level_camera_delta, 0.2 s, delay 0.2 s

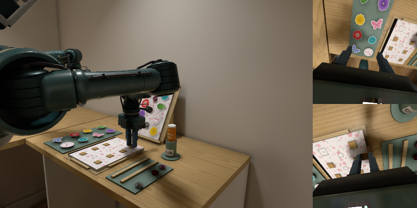R -94 372 873, 0 100 0, 77 0 -64, 21. L -363 237 1021, 0 100 0, 77 0 -63, 72. Base. Camera 419, 0 23 97, 100 -2 0

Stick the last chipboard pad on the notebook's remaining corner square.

R438502584501499500498 L500500500 B500500500
